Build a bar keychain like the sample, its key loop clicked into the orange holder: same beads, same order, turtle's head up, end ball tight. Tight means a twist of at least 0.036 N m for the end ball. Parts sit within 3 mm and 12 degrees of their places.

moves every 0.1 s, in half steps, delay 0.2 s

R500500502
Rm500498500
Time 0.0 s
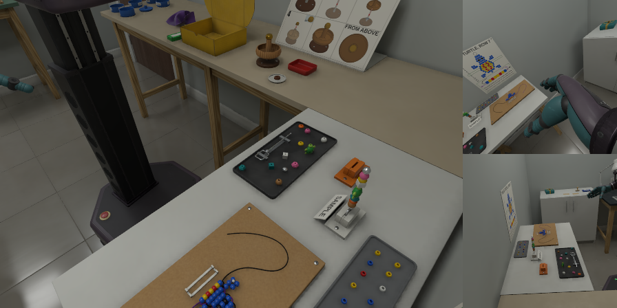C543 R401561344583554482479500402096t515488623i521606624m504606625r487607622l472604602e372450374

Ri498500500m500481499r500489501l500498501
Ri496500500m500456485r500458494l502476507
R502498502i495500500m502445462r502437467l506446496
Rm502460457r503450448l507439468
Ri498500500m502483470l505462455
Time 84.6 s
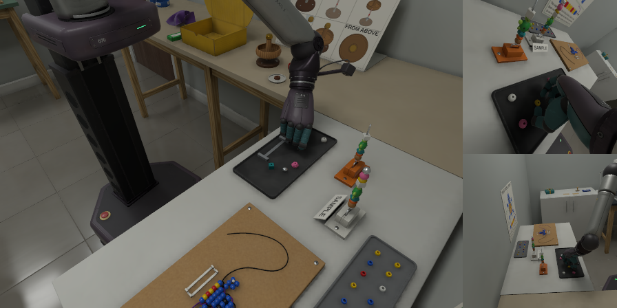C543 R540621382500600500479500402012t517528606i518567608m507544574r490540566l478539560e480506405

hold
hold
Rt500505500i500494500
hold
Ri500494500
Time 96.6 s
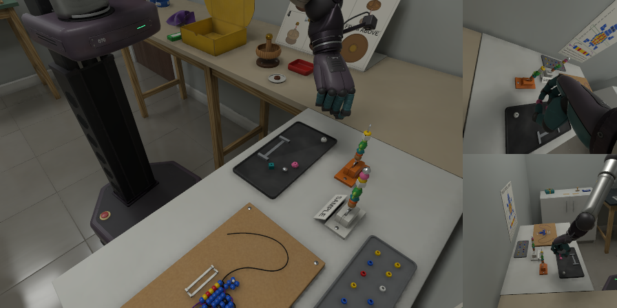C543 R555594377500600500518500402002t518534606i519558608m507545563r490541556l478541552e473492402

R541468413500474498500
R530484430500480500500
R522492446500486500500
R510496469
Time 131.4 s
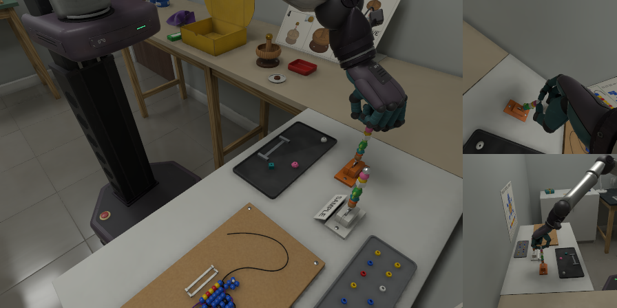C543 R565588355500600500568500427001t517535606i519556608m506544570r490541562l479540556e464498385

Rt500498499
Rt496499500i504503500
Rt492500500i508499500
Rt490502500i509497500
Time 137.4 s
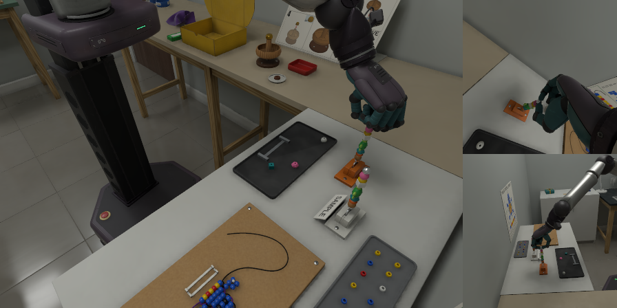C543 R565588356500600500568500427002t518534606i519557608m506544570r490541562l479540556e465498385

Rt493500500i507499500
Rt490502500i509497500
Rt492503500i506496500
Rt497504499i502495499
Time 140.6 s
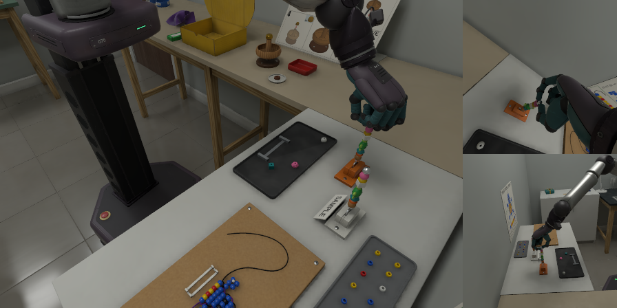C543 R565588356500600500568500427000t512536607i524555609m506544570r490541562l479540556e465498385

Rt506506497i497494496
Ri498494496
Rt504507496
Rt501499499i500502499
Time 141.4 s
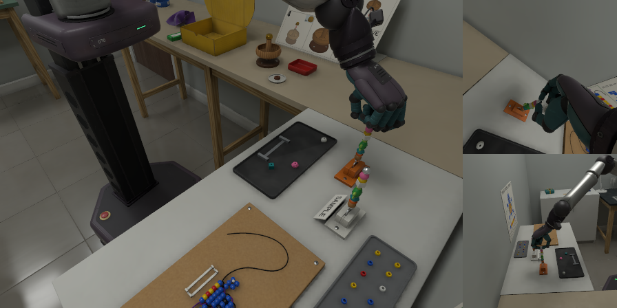C543 R565588356500600500568500427003t519533606i518558607m506544570r490541562l479540556e465498385

Rt490502500i509497500
Ri505496500
Rt498504500i500495500
Rt504507499i497492498
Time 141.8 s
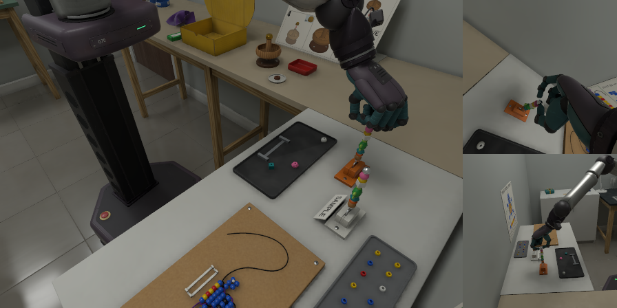C543 R565588356500600500568500427003t510534606i527559607m506544570r490541562l479540556e465498385

Rt506508498i495491497
Rt506505499i496494498
Rt505505498i496495497
Rt506505497
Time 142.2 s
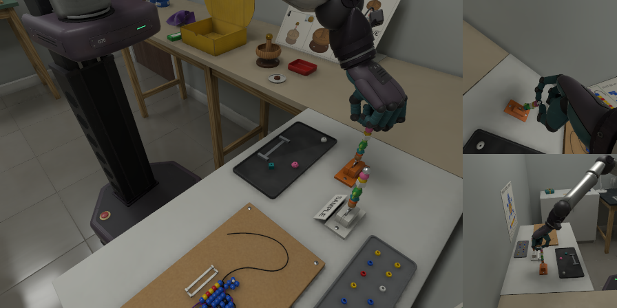C543 R565588356500600500568500427000t510537606i526553607m506544570r490541562l479540556e465498385

Rt506505497i497495496
Rt506505497i496495496
Rt506505497
Rt506506496i497495496
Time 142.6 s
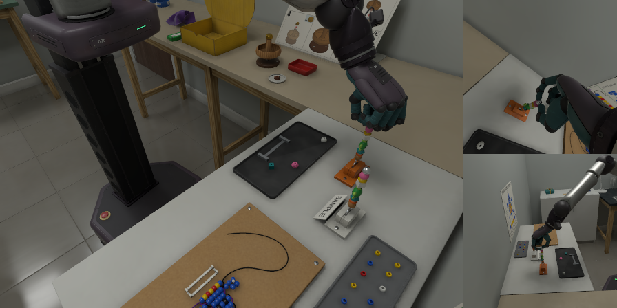C543 R565588356500600500568500427000t512536607i524554608m506544570r490541562l479540556e465498385

hold
Rt505507497
Rt502499500i499501500
Rt501498500i499504500
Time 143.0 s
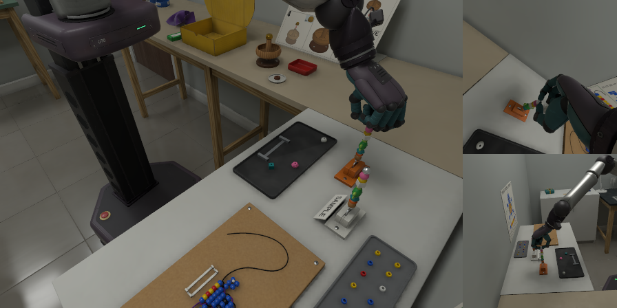C543 R565588356500600500568500427001t517535606i519556608m506544570r490541562l479540556e465498385

Ri499505500
Rt498499499i503503499
Rt494500500i507500500
Rt490501500i509497500
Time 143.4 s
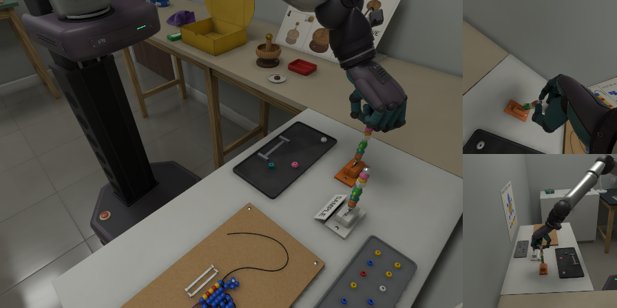C543 R565588356500600500568500427004t519533606i518560608m506544570r490541562l479540556e465498385

Rt491502500
Rt496503499i502496499
Rt502506499i498494498
Rt505508498i495492497
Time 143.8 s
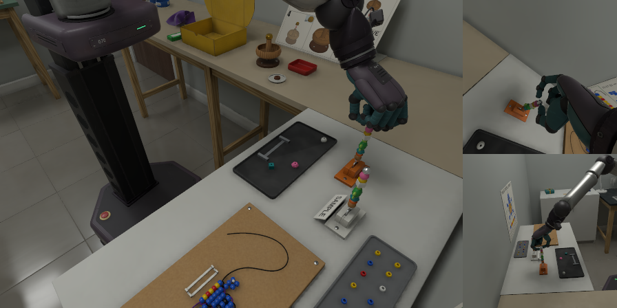C543 R565588356500600500568500427003t509533606i527558608m506544570r490541562l479540556e465498385

Rt506506499i496493498
hold
Rt506505498i497495497
Rt506505497
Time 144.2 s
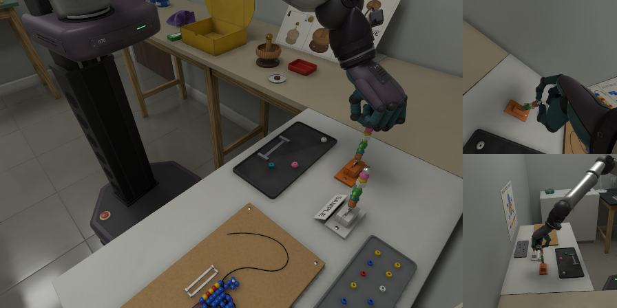C543 R565588356500600500568500427000t510537606i525554608m506544570r490541562l479540556e465498385

Rt506505497i496495497
Rt506505496i496495496
Rt506506496
Rt506506496i498494496
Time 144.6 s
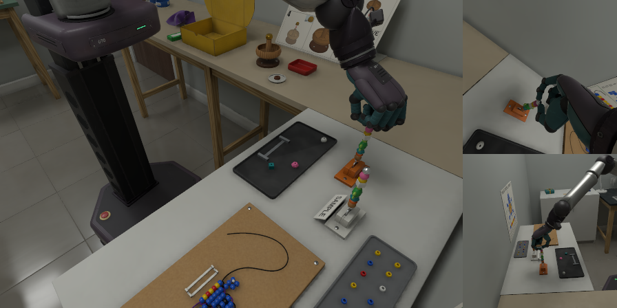C543 R565588356500600500568500427000t513535607i523555608m506544570r490541562l479540556e465498385

hold
Rt502500500i499500500
Rt501499500i499503500
Rt501498499i499505499
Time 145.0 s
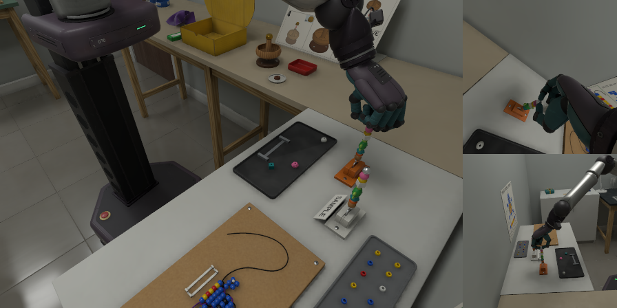C543 R565588355500600500568500426001t518535606i519556608m506544570r490541562l479540556e465498385

Rt500498499i501504499
Rt496499500i505502500
Rt491501500i508498500
Rt490502500i508496500
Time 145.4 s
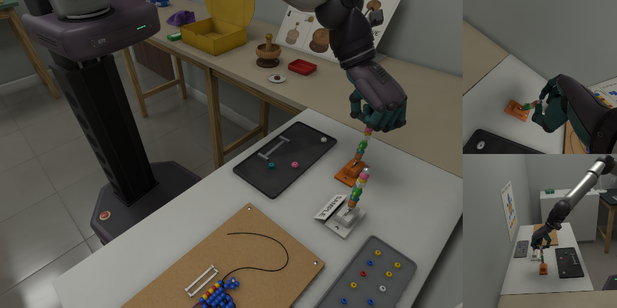C543 R565588356500600500568500427005t518533605i518561607m506544570r490541562l479540556e465498385

Rt493503500i504496500
Rt500505500i500495499
Rt504507499i496492498
Rt506508498i495492497
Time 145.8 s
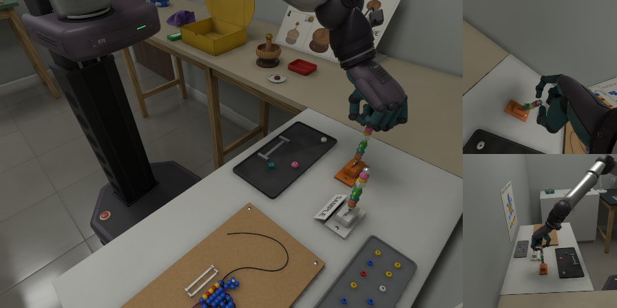C543 R565588356500600500568500427002t508534606i528558607m506544570r490541562l479540556e465498385

Rt506505498
Ri497495497
Rt506505497
Rt506505497i497495497
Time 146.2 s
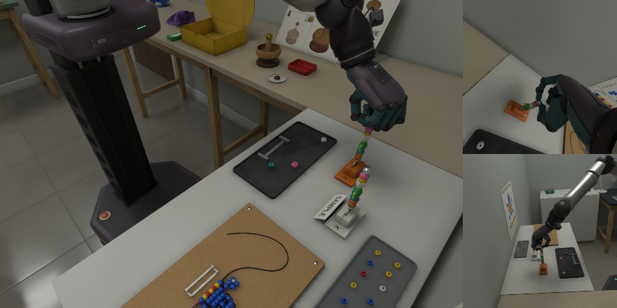C543 R565588356500600500568500427000t510537607i525554608m506544570r490541562l479540556e465498385

Rt506505497
Rt506506496i496495496
Rt506506496
hold
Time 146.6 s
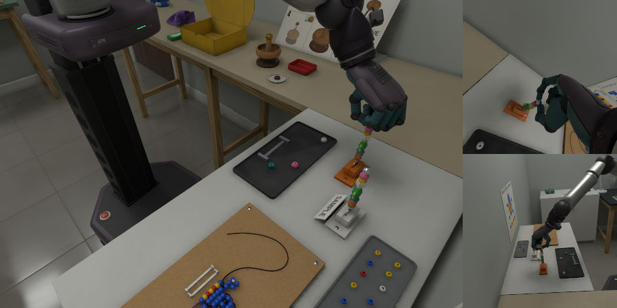C543 R565588356500600500568500427000t514535607i523555608m506544570r490541562l479540556e465498385

Rt504507497i499494497
Rt502499500i499502500
Rt502498499i499505499
Rt501498499
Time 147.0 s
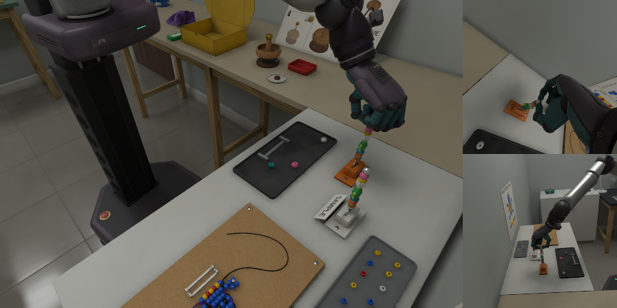C543 R565588356500600500568500427001t518535606i519556608m506544570r490541562l479540556e465498385

Rt497499500i503503500
Rt492500500i507499500
Rt490501500i509497500
Rt492502500i506496500
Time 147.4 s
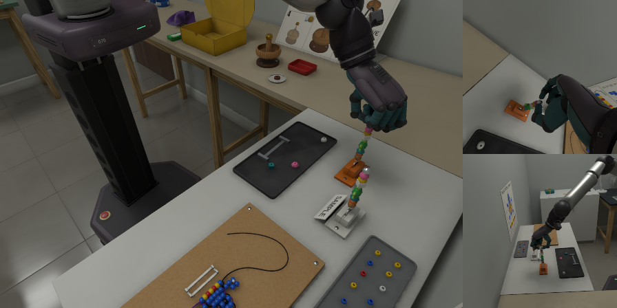C543 R565589356500600500568500427005t518532605i519561607m506544570r490541562l479540556e465498385

Rt497504500i501495499
Rt502507499i497493498
Rt505508498i495492497
Rt506505499
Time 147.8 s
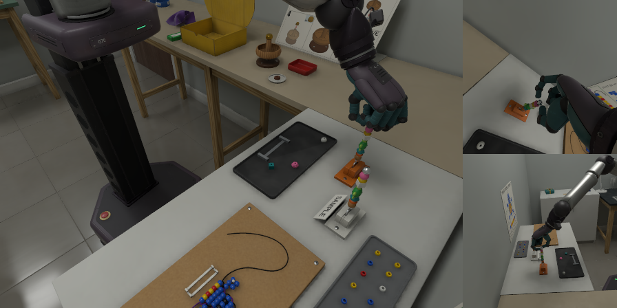C543 R565588356500600500568500427001t508534606i528557607m506544570r490541562l479540556e465498385

hold
Rt506505498i497495497
Rt506505497
Rt506505497i496495497
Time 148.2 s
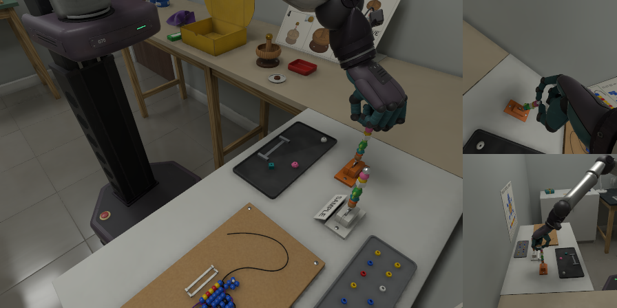C543 R565588356500600500568500427000t511537607i525554608m506544570r490541562l479540556e465498385

Rt506505496
Rt506506496i496495496
hold
Rt505507497
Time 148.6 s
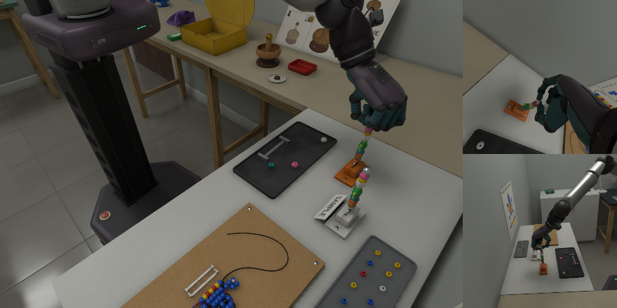C543 R565588356500600500568500427000t514535607i522556608m506544570r490541562l479540556e465498385

Rt501499500i499501500
Rt501498500i499504500
Ri500505500
Rt499499499i502503499
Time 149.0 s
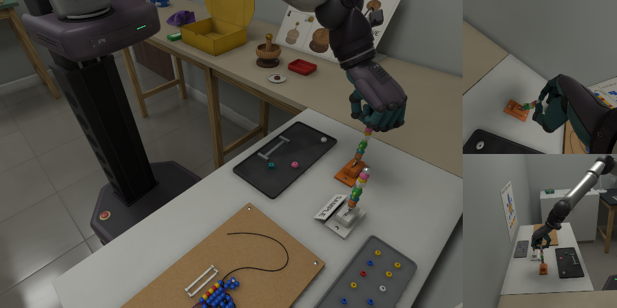C543 R565588356500600500568500427001t518534606i519557608m506544570r490541562l479540556e465498385

Rt495500500i506501500
Rt491501500i509498500
Rt490502500i507497500
Rt494503500i503495500
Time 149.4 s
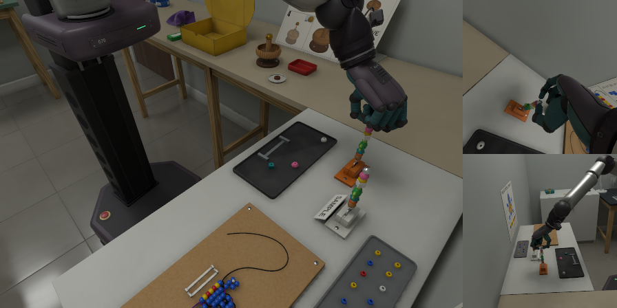C543 R565588356500600500568500427005t517533606i521561607m506544570r490541562l479540556e465498385

Rt501505499i499494498
Rt505507498i496492497
Rt506508498i495492497
Rt505505499i496495498
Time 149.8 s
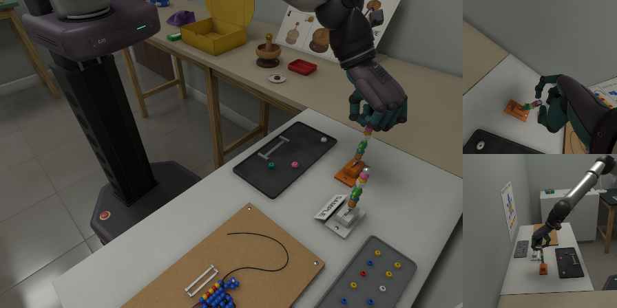C543 R565588356500600500568500427000t509537606i527555607m506544570r490541562l479540556e465498385

Rt506505498
hold
Rt507505497i497495497
Ri496495496
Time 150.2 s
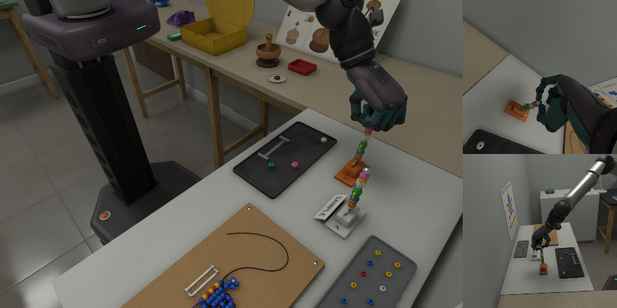C543 R565588356500600500568500427000t511537607i525554608m506544570r490541562l479540556e465498385

Rt506506496
Rt506506496i497494496
Ri499494496
hold
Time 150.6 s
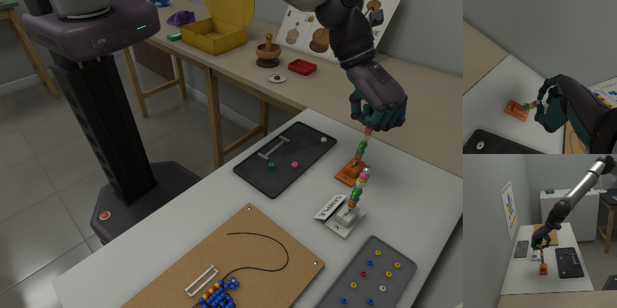C543 R565588356500600500568500427000t515535607i521556608m506544570r490541562l479540556e465498385

Rt502499499i500503499
Rt501498499i499505499
Rt500498500i501505500
Rt496499500i504502500
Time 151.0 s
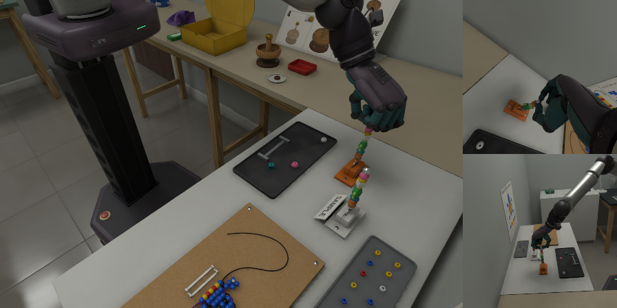C543 R565588356500600500568500427002t518534606i519558607m506544570r490541562l479540556e465498385

Rt492500500i508499500
Rt490502500i509497500
Ri505496500
Rt498504500i500495500
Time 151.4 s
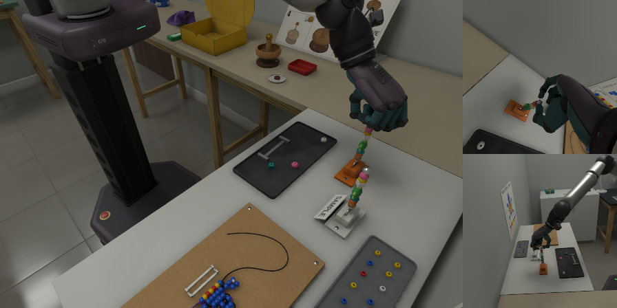C543 R565588356500600500568500427005t515533606i523561607m506544570r490541562l479540556e465498385

Rt503507499i496492498
Rt506509498i495491497
Rt506505499i497494498
Rt506505498i497495497
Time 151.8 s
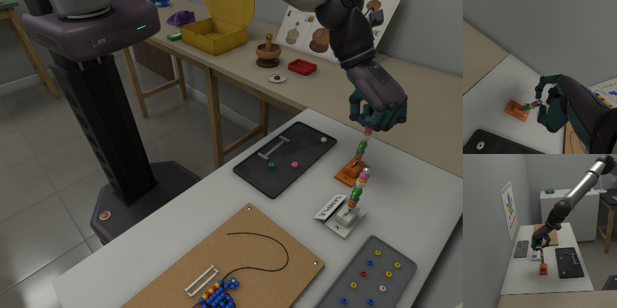C543 R565588356500600500568500427000t509537606i526554607m506544570r490541562l479540556e465498385

Ri496495496
Rt506505496
Rt506505496i496495496
Rt506506496i496495496
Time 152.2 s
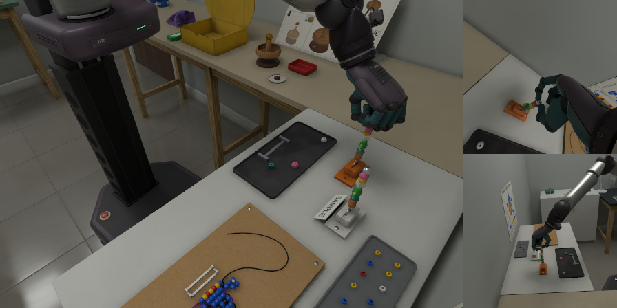C543 R565588356500600500568500427000t512536607i525554608m506544570r490541562l479540556e465498385

Rt506506496
Ri498494496
Rt504507497
Rt502499500i499501500
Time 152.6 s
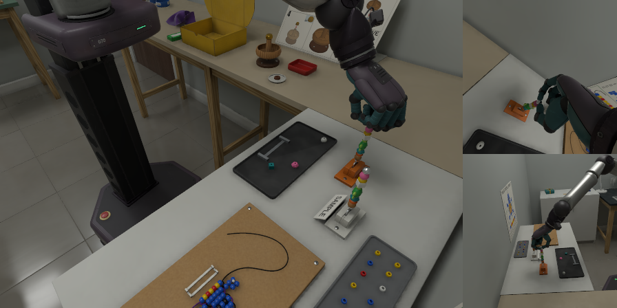C543 R565588356500600500568500427001t516535606i520556608m506544570r490541562l479540556e465498385

Rt502498499i499504499
Rt501498499i499505499
Rt498499500i502503500
Rt493500500i506500500
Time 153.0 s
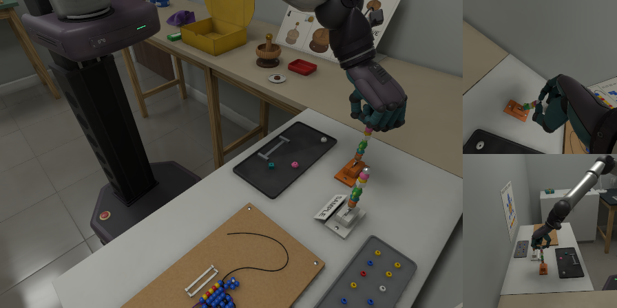C543 R565588356500600500568500427003t518533606i519558608m506544570r490541562l479540556e465498385

Rt490501500i509497500
Rt491502500
Rt496503500i502496499
Rt502506499i498494498
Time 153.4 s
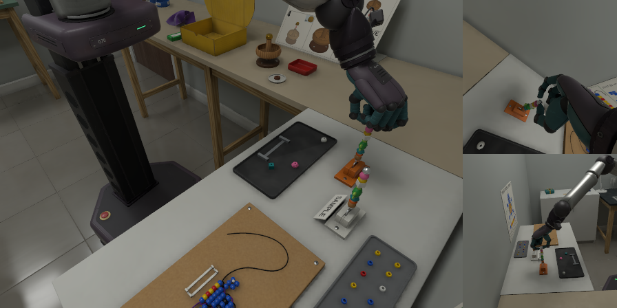C543 R565588356500600500568500427004t512533606i525560608m506544570r490541562l479540556e465498385

Rt506508498i496492497
Rt506506499i496493498
hold
Rt505505498
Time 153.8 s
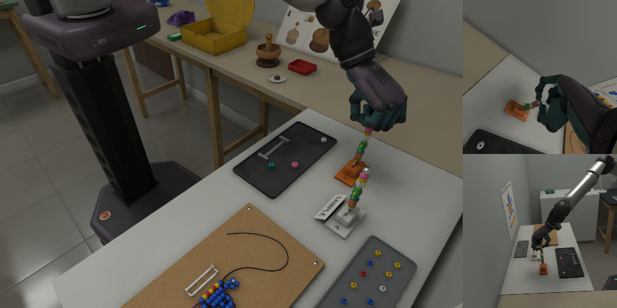C543 R565588356500600500568500427000t510537606i526554606m506544570r490541562l479540556e465498385

Rt505505497i496495497
Rt506505496
Rt507505496i496495496
Ri497495496
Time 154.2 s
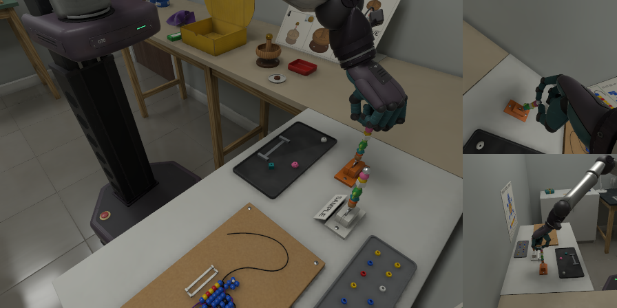C543 R565588356500600500568500427000t512536607i524555608m506544570r490541562l479540556e465498385

Rt506507496
hold
Rt502500500i499500500
Rt501499500i498503500
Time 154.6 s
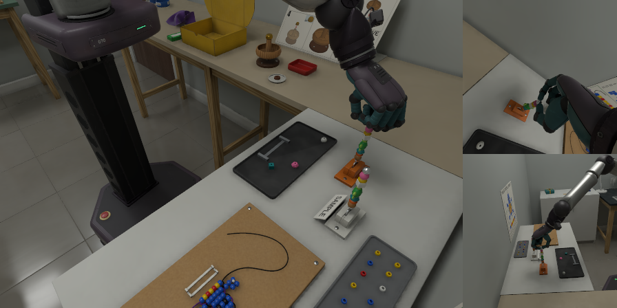C543 R565588356500600500568500427001t517535606i520556608m506544570r490541562l479540556e465498385

Rt501498499i498505499
Rt500498499i501504499
Rt495499500i505502500
Rt491501500i508498500
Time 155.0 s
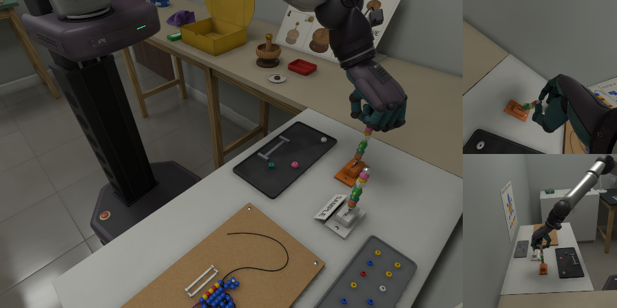C543 R565588356500600500568500427004t519533606i518560607m506544570r490541562l479540556e465498385

Rt490502500i508496500
Rt494503500i505496500
Rt500505500i500494499
Rt504507499i496492498
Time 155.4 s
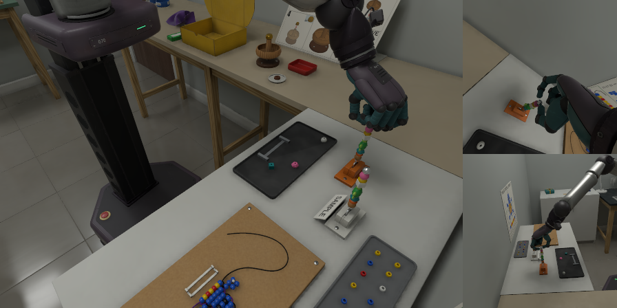C543 R565588356500600500568500427003t510533606i526559607m506544570r490541562l479540556e465498385

Rt506508498i495492497
Rt505505498
Rt506505498
Rt506505497i496495496
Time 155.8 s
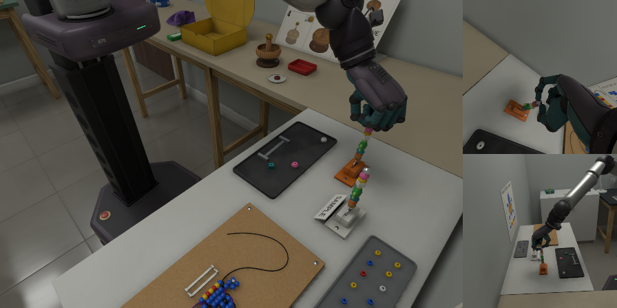C543 R565588356500600500568500427000t510537606i526554608m506544570r490541562l479540556e465498385

Rt506505497
Rt506505496i496495496
Rt506506496i496495496
Rt506506496
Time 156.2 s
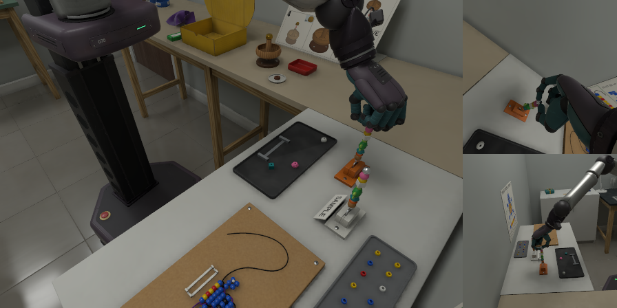C543 R565588356500600500568500427000t513536607i524555608m506544570r490541562l479540556e465498385

hold
Rt504507497i500494497
Rt501499500i499502500
Rt501498499i499505499
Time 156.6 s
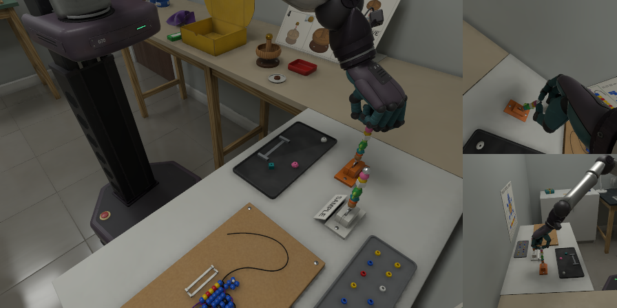C543 R565588356500600500568500427001t518535606i519556608m506544570r490541562l479540556e465498385

Rt500498499i500505499
Rt497499500i503503500
Rt492500500i507499500
Rt490501500i509497500
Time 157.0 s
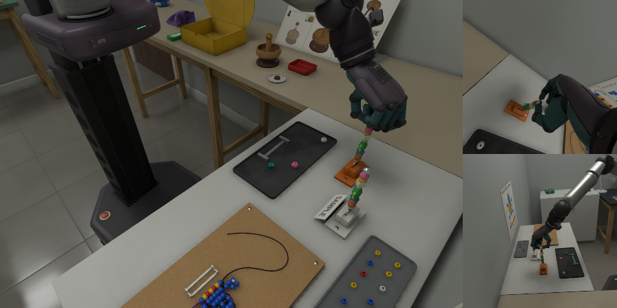C543 R565588356500600500568500427005t519533605i518561607m506544570r490541562l479540556e465498385

Rt492502500i506496500
Rt498504500i502495500
Rt503507499i498493498
Rt505508498i495492497
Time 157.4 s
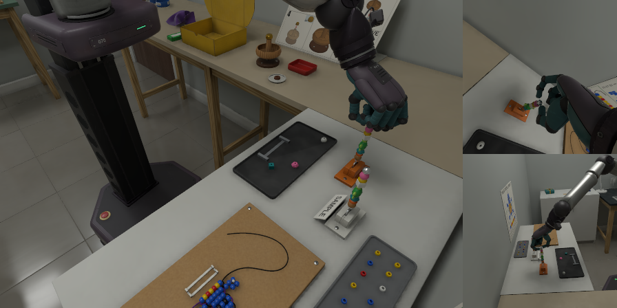C543 R565588356500600500568500427003t509533606i527558607m506544570r490541562l479540556e465498385

Rt506506499
Rt506505498
Ri497495497
Rt506505497i497495497
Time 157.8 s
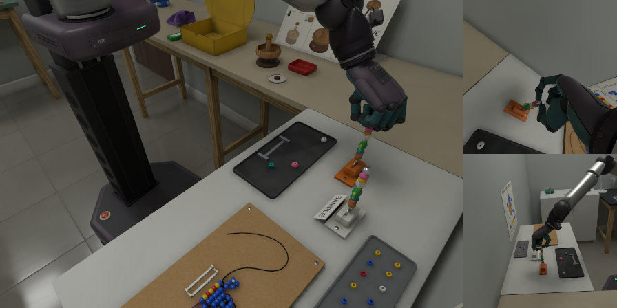C543 R565588356500600500568500427000t510537607i525554608m506544570r490541562l479540556e465498385

Ri496495497
Rt506505496i496495496
Rt506506496
Rt506506496i498494496
